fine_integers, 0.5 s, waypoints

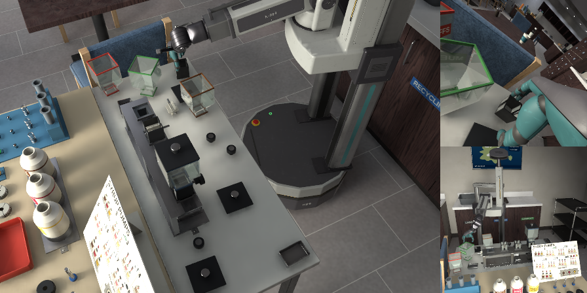R 603 -50 133, 0 1 -100, 13 -99 -1, 72, tips 15 4 122, 24 91 123, 7 91 123, -8 32 78, -18 33 70. Base. Camera 617 1307 1322, -9 -59 -80, -99 16 -1
60321,-4993,13251,-31259,-2002,-12,7177,1544,410,12177,2351,9089,12255,672,9085,12309,-848,3169,7809,-1837,3254,6990,0,0,0

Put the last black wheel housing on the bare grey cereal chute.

57888,-11069,9003,-31371,-1586,-18,7173,1548,389,12173,2339,9111,12226,669,9104,12310,-851,3163,7788,-1824,3267,7028,-19,-19,1
